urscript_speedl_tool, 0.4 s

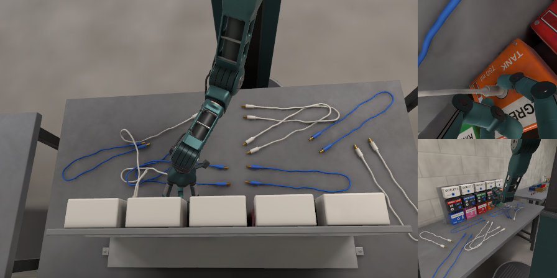R -209 985 129, -20 75 -63, 17 -60 -78, 35, tips 0 30 106, 21 12 153, -21 12 153. Base. Camera 1799, -11 94 32, 99 11 0

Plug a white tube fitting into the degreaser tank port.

speedl(in_tool([-0.001, -0.034, -0.020, 0.00, 0.00, 0.00]), a=5)
rq_move(194)
set_thumb([0.000, 0.000, 0.000])
set_index([0.000, 0.000, 0.000])
set_middle([0.000, 0.000, 0.000])
set_base([0.000, 0.000, 0.000])
